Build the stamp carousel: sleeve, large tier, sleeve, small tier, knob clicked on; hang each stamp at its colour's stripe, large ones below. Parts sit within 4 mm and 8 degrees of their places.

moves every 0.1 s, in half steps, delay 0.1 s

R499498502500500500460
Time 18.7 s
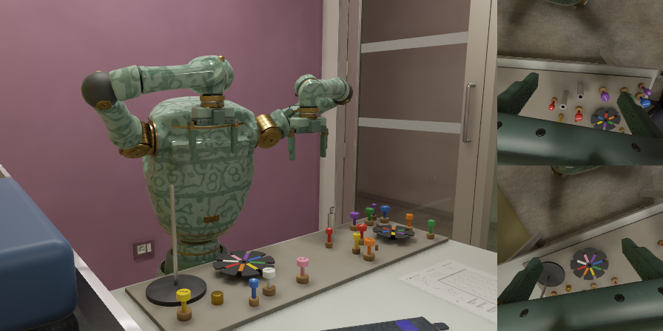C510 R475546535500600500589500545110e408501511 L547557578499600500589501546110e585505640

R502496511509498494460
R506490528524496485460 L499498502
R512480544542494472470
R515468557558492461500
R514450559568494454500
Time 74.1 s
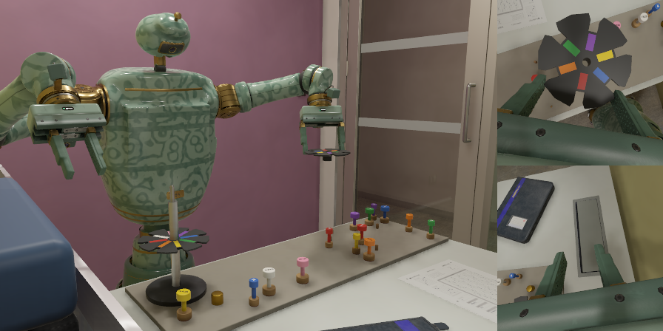C510 R437533408547570447424501434039e355523473 L548545528501592460400499495091e556494623

L409498440497522500500e493482427
L409498440497522500500e488484423
L410500442499522501500
L411498440500522500500
L411498440500522500500
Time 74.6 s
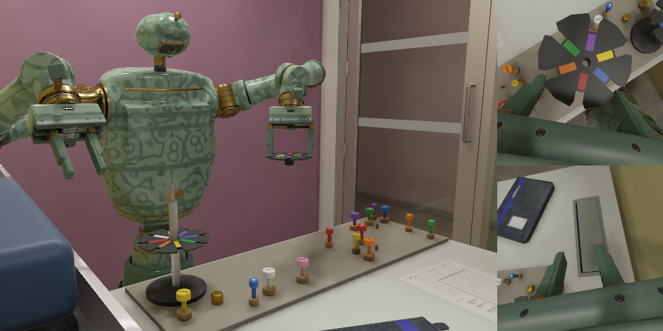C510 R437533408547570447424501434039e355523473 L523545512492592460401499516091e553489602

L410498442499522501500
L410498442499522501500e464496420
L410498442499522501500e457492422
L411498440497522500500
L414498443497520500500
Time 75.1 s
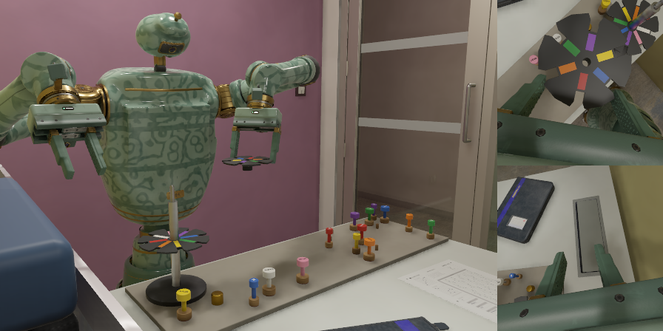C510 R437533408547570447424501434039e355523473 L499545496484592464407498536091e543487579

L419498447497520500500
L435498459499516501500
L457498470499510501500
L479498484e482496484
Le493492496
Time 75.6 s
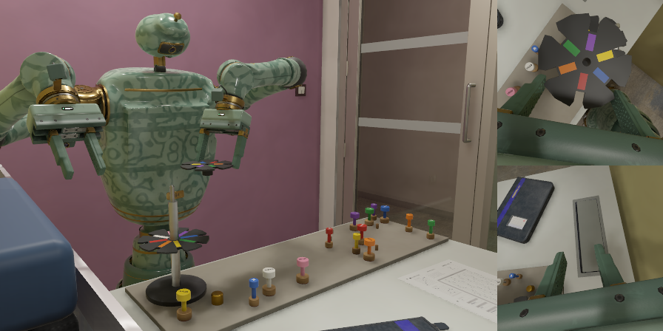C510 R437533408547570447424501434039e355523473 L479545483478591466414498551091e532490562

R500498503
hold
hold
hold
hold
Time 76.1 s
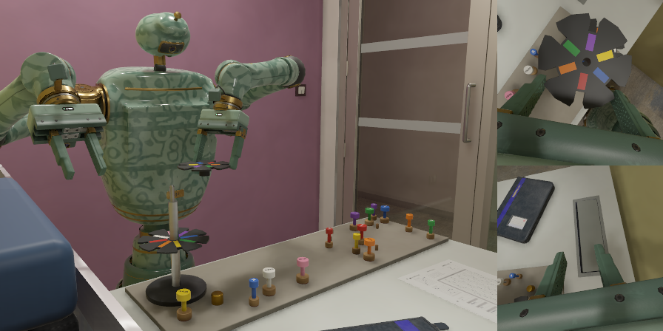C510 R437533408547570447424501434039e355523473 L478545483478591466414498551091e531489562

L500498503
hold
L501498501
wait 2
L482498490500506500500
L463498478500510500500
L444500466500514500500
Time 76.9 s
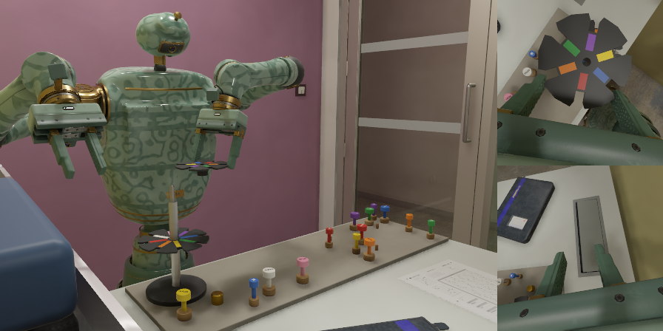C510 R437533409547570447424501434039e355523473 L476545481477591467416498554091e530489561

L434500460499516499500
L446498465499514499500
L462498477499508501500
L480498490499504501500
hold
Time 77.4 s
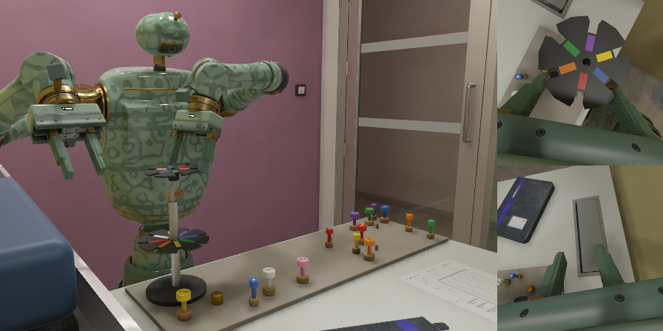C510 R437533408547570447424501434039e355523473 L463545473473591469422498563091e518493551

hold
hold
L500506500496500502500
L500514500495500503500e510506504
L500518500e509506505
L499516501499500501500e504506501
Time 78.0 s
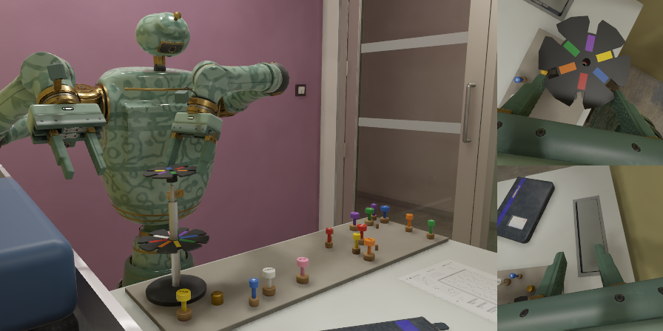C510 R437533408547570447424501434039e355523473 L463547472472590467422499563091e518494551

L499516501
L500514503
L499508501
hold
hold
